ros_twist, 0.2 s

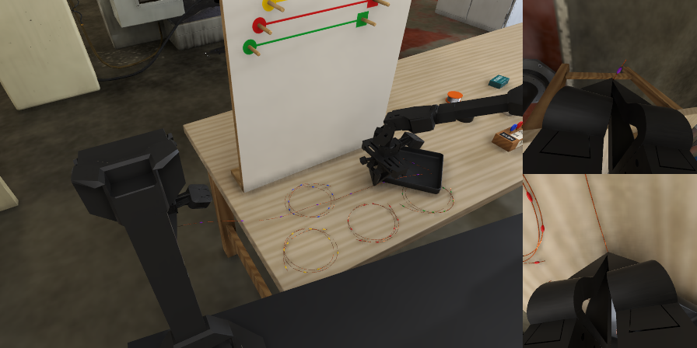R 439 -85 772, -2 3 -100, 100 7 -2, 0. L 416 505 832, 27 2 -96, 96 2 27, 0. Camera -156 424 1476, 71 -20 -67, -31 -95 -5

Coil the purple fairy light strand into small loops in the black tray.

right_twist: {linear: {x: 0.000, y: 0.000, z: 0.000}, angular: {x: 0.00, y: 0.00, z: 0.00}}
right_gripper: {position: 0.000}
left_twist: {linear: {x: 0.000, y: 0.000, z: 0.000}, angular: {x: 0.00, y: 0.00, z: 0.00}}
left_gripper: {position: 0.000}
